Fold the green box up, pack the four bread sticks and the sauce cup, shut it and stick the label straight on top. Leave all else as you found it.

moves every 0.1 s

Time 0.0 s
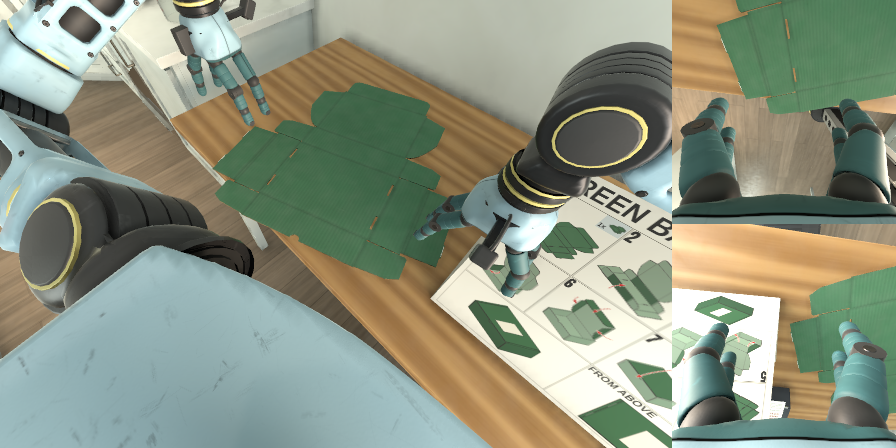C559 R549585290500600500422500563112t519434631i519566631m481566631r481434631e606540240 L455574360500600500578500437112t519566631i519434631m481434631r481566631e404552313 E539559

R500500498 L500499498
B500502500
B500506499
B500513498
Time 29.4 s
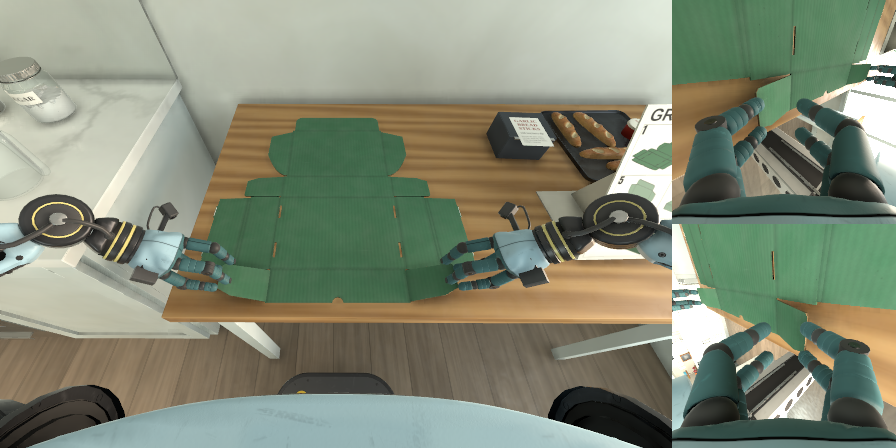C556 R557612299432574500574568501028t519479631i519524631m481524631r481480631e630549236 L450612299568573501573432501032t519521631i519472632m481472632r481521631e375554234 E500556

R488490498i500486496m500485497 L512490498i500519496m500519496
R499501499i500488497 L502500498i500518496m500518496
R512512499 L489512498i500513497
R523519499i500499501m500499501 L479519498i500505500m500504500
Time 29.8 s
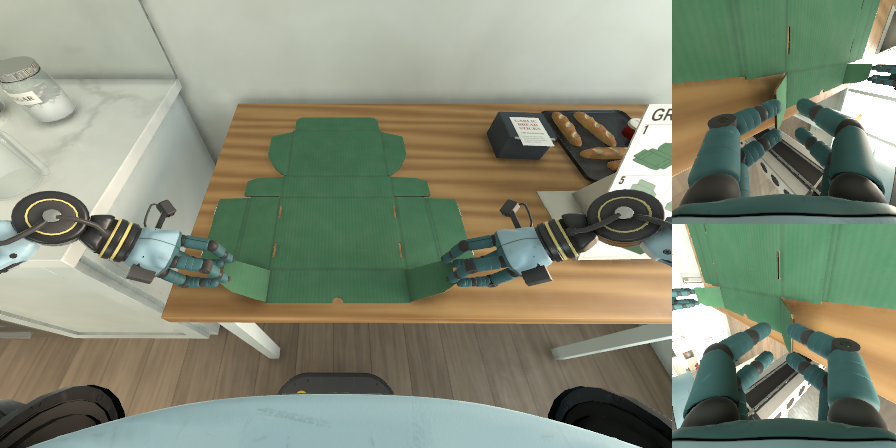C556 R557612299431572499572569501015t519479631i519510628m481510628r481480631e630548235 L449612298570572500572430500014t519521631i519491627m481491627r481521631e375554233 E500556

R521516498i500504502m500503502 L480516498i500500501m500499501
Ri500509503m500508502 L486509498i500493503m500492503
Ri500509502m500509502 Li500489503m500490503
Rm500508502 Lm500490502
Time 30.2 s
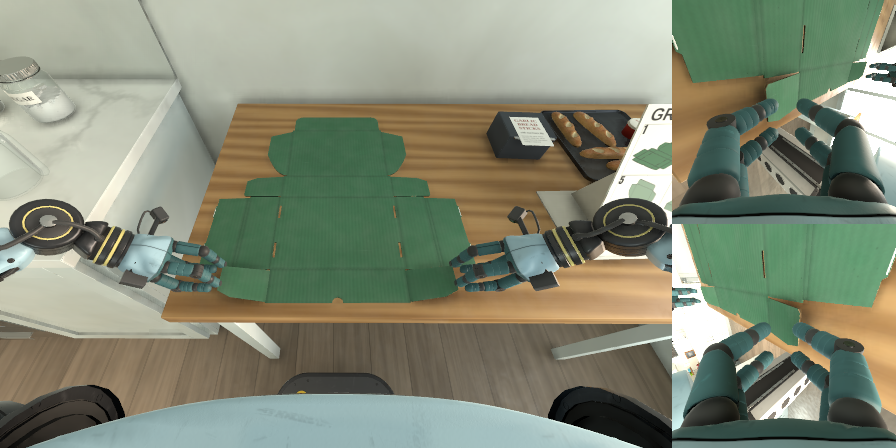C556 R562615298430571500571570501023t519479631i519518630m481517630r481480631e630548234 L445615298571571500571429500020t519521631i519484630m481484630r481521631e375555231 E500556

Ri500504501m500505501 Li500493501m500494501
hold
R500501499t500502500i500499500m500499500r500502500 L499502499i500500501m500500501
R502509500t500501500i500499500m500499500r500501500 L498510500t500496499i500506499m500506499r500494499
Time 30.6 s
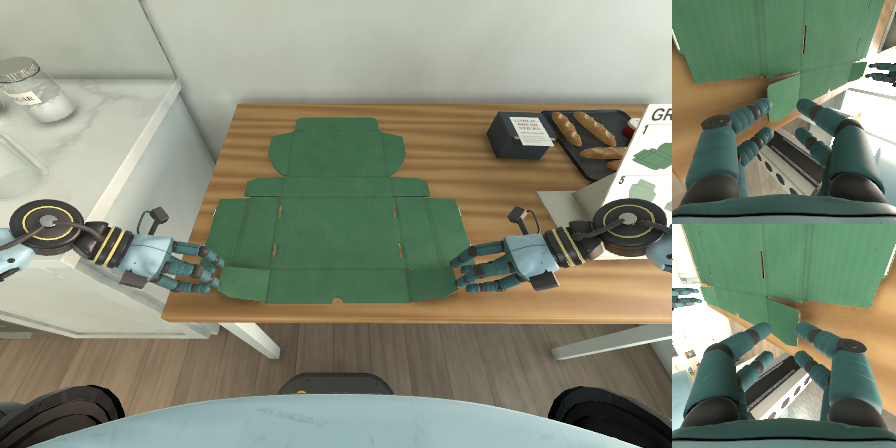C556 R562615298430571500571570501024t519480631i519520631m481520631r481480631e630548234 L445615298571571500571429500024t519521631i519480631m481480631r481521631e375554231 E500556

R502518500t500501500 L497518500t500497500i500503500m500503500r500497500
R500523500t500506498i500491497m500492497r500509497 L499522500t500492498i500511496m500511496r500489497
R496522500t500504500i500497500m500497500r500503500 L504521500t500498501i500500501m500501501r500498501
R489515500t500508497i500489496m500489496r500512496 L511515499t500496499i500508498m500508498r500492498
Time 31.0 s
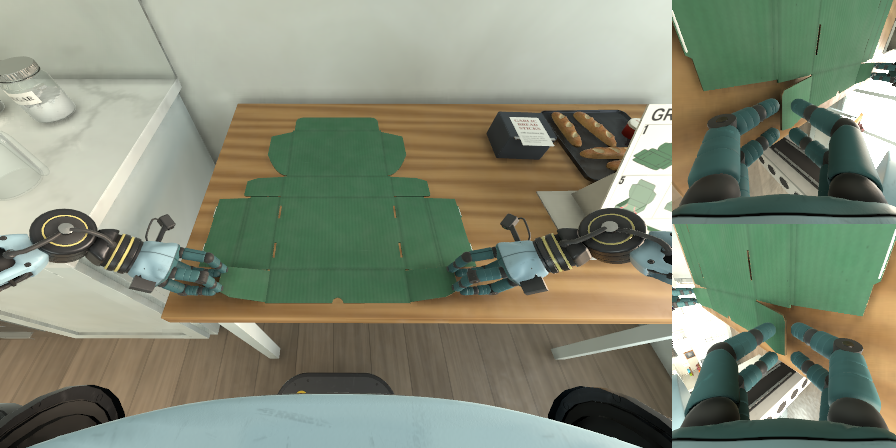C556 R561622299430571499571570501015t519484631i519515630m481515630r481485630e630550236 L445622298571571500571429500012t519515630i519487630m481487630r481514630e375554234 E500556

R483508499t500502501i500500501m500499501r500501501 L517508499t500500501i500498502m500498502r500501502
R479504498t500505498i500492497m500492497r500509497 L521504499t500495499i500507498m500506498r500493498
R478502498t500500501i500501502m500501502r500498502 L522502499t500499501i500499501m500499501r500501501
R479502499t500505499i500493498m500492498r500508498 L521502499t500495498i500508497m500508497r500492497
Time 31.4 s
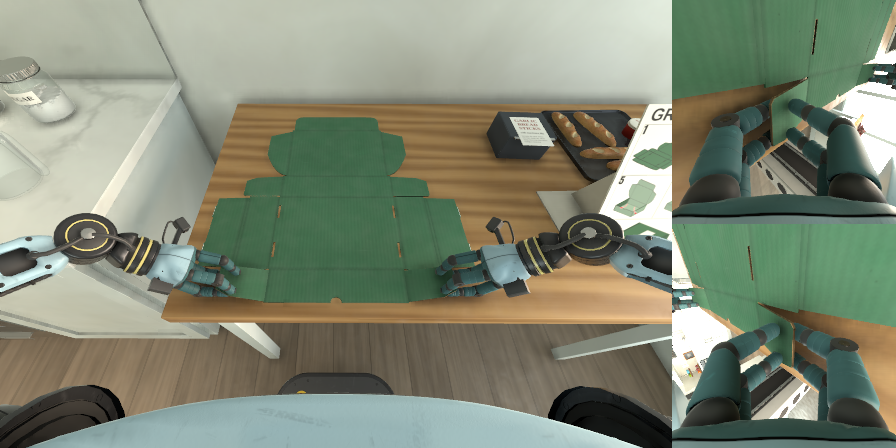C556 R555624299430571499571570501007t519488630i519511629m481511630r481490629e630552240 L451623298570571500571430500006t519512630i519490630m481489630r481511630e375554238 E500556

R480501499t500511495i500482492m500482492r500517492 L520501498t500491496i500515493m500515493r500485493
R482499497t500516491i500475485m500475485r500525485 L517499496t500501500i500497501m500497501r500503501
R484497495t500495502i500504502m500504502r500494503 L515496494t500504502i500495502m500495502r500506503
R487498494t500491505m500505502r500491505 Lt500506504i500495503m500495503r500509505
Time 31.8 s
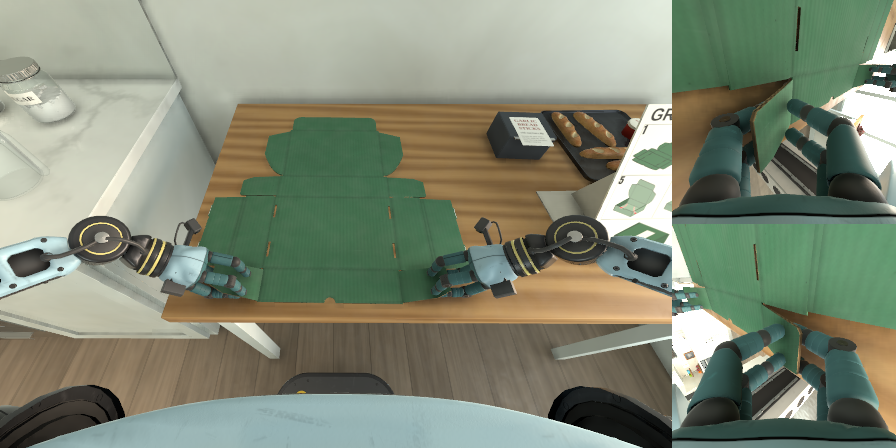C556 R550623298430571499571570501002t519492628i519510630m481510630r481493628e630553242 L456623297570571500571430500007t519512630i519488631m481488631r481511630e375554241 E500556

Rt500495503i500501501m500500501r500496503 Lt500501501i500501500m500501500r500501501
Rt500502499i500493497m500492497r500504498 L502498498t500501500i500500501m500501500r500501500
Rt500500501i500501500m500501500r500498500 Li500501500m500501500
Rt500499501i500502501m500503501
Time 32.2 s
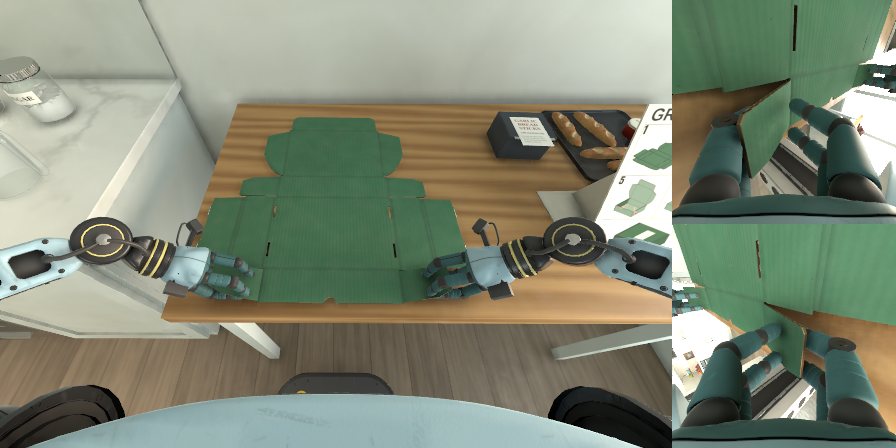C556 R549623297430571500571570501005t519489631i519510630m481510630r481489630e630553242 L457623297571571500571429500010t519513631i519487632m481487631r481512631e375554241 E500556

Ri500504501m500505501r500497501 Li500500499
Ri500502501m500503501
Lt500499500
Rm500500501
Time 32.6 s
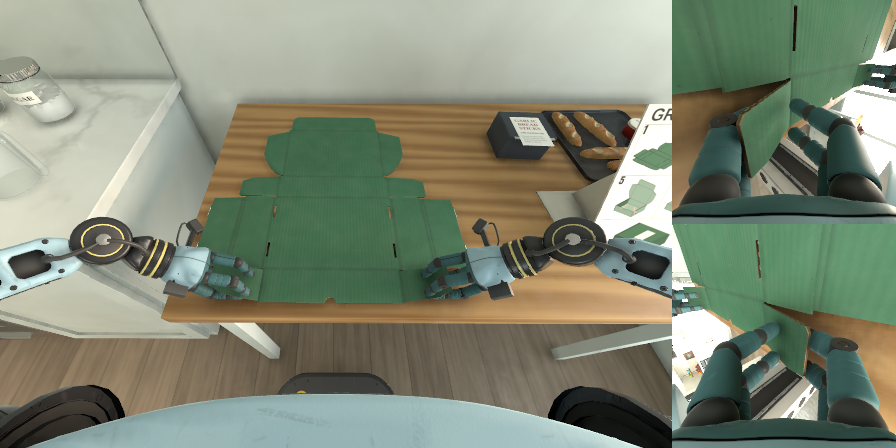C556 R549623297430571500571570501009t519488631i519513631m481513631r481487631e630553242 L457623297571571500571429500010t519513631i519487631m481487632r481513631e375554241 E500556

R498499499494507501500m500499500 L497499499494494499500
R492499499480520503500m500499500 L490499501480481497500
R490499499466533505500 L485499502466468496500
R493499500456542507500 L487499503456460494500m500501499
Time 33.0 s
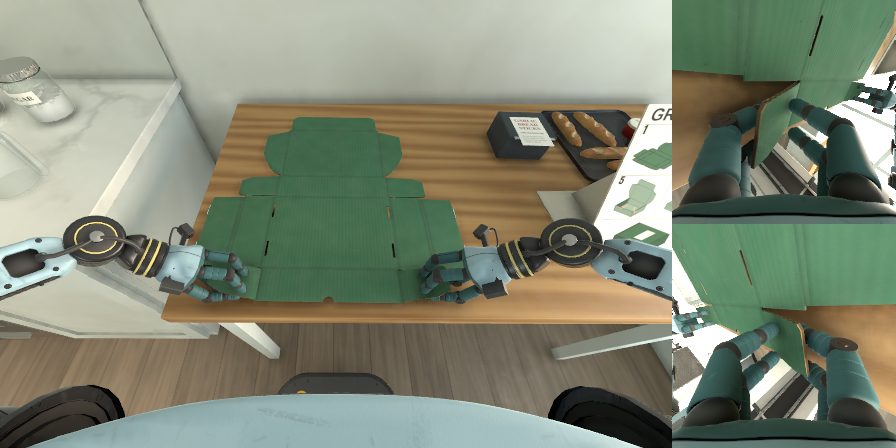C556 R547623297428569500566569470011t518486632i519513631m481514632r481487631e630554242 L454622298573569500565431531010t519513631i519487631m481486632r481513631e375554240 E500556

R498499502454543508500 L491499503453459493500
R501499503457538509500t500502499m500498499 L495499503457463492500t500499500
R503500503461532510500 L496499503462469491500m500505498
R502500502464528510500t501505498m500494498 L497500502465472491500t501495499i500499501m500507498
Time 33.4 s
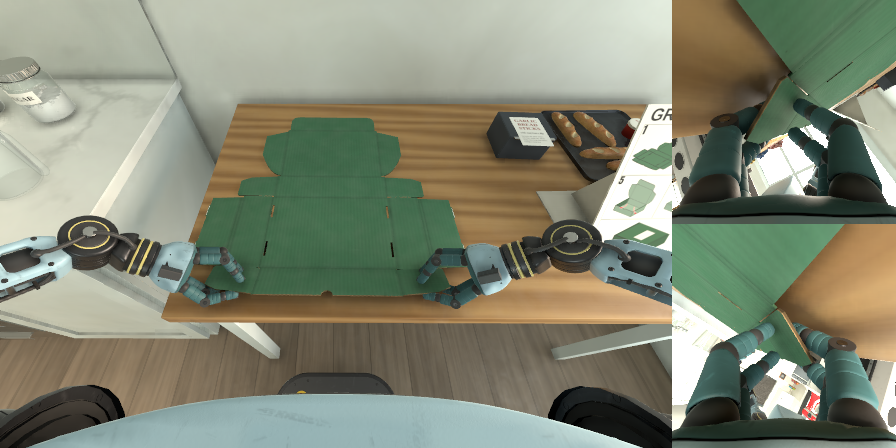C556 R547622298421561500537548420011t518483632i519510630m481519633r481487631e630554243 L453622299579561499538452579012t518517632i519489630m481481632r481513631e375554240 E500556

R502500502465526509500t501507498i500503501m500492497 L498500502465474492500m500509497
R500499501465525507500t501508498m500490497 L500499501464475494500t501493498m500510497
R500497501464525504500t501508497i500504501m500489496 L501497501464475496500t501492497i500497501m500511496
R499495503464524503500t501509497i500505502m500488496 L501496503464476498500t501490497i500499501m500511497
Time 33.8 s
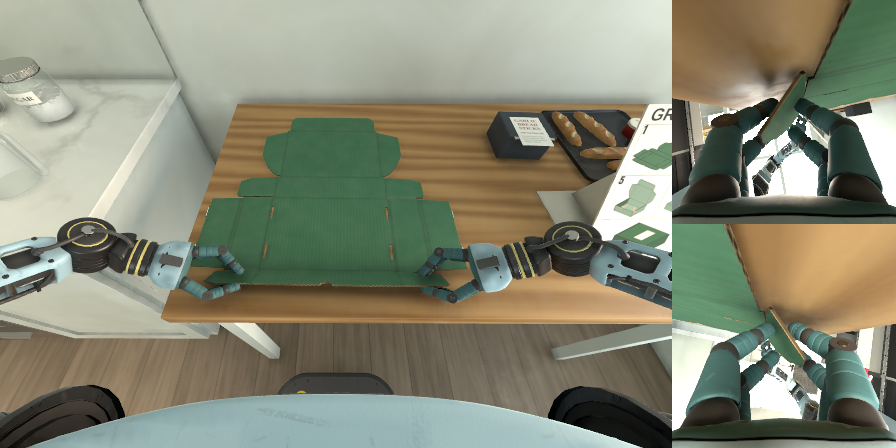C556 R547621299417556500510515402013t518483632i519512631m481518632r481487631e630555243 L453621300584555500510485598015t518518633i519487631m481483632r481513631e375554240 E500556

R499493505464524502500i500502501m500487496 L500495504464477499500t501489496m500512496
R499493508464524502500t501511496m500486495 L500494506464477499500t501488496m500512497
R500493510464524501500i500499499 L500494508463477499500t502487495i500501499m500512496
R500493511464524500500t501511496m500486495 L500494510463476501500t502487495m500512496
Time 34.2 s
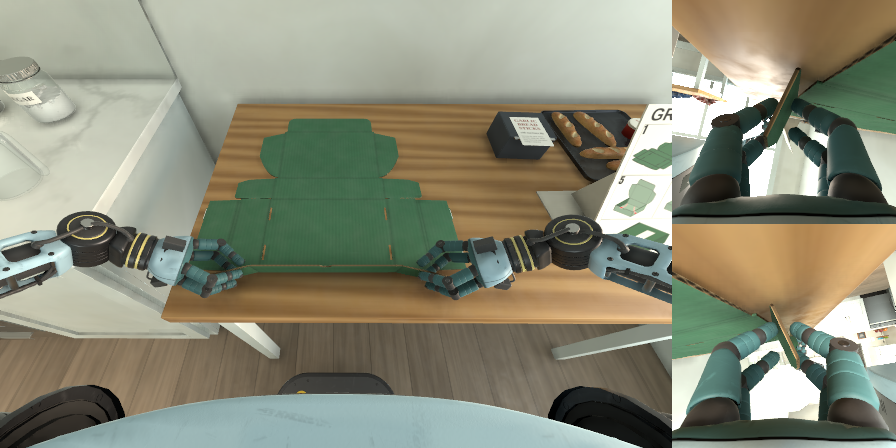C556 R546619302416554500485477404010t519488631i519513631m481515631r481487631e630555244 L453619302584554500486523596009t519513631i519487631m481486631r481513631e375554242 E500556

R499494512463524498500i500499500m500486496 L501495512462476503500m500512496
R499495513462525497500 L501495514462475504500t500492497
R500496514462526496500m500486495 L501497514462474505500t500494498
R500498514462527495500t500505498 L500499514463474506500t500495499
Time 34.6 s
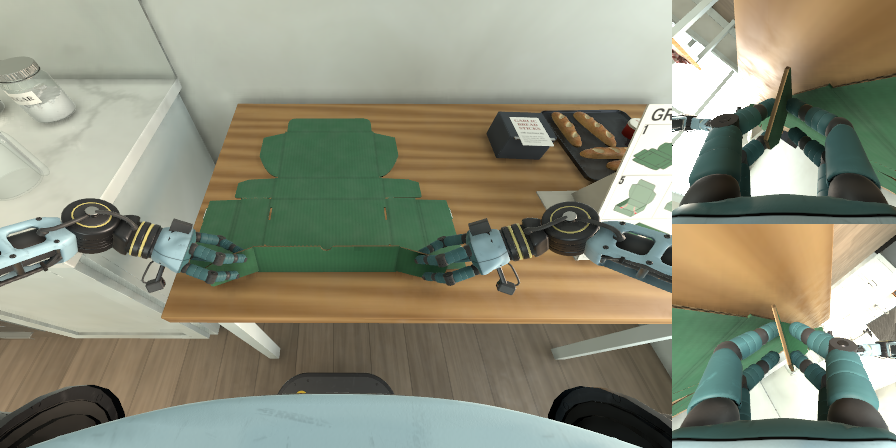C556 R546618306418557500460443428007t519490630i519513631m481514632r481487631e629556246 L453618306582557499461558572004t519509629i519488631m481487631r481513631e376554245 E500556

R500500514463527495500 L500500514464474506500t500497499e502496514
R500502514465526494500 L500502514466474506500e502496516
R500504513468525494500t499504499m500485494 L501503513468475506500t499498499m500512495e502495516
R500505511471524495500t499503499 L501504512471477506500t499499500m500513495
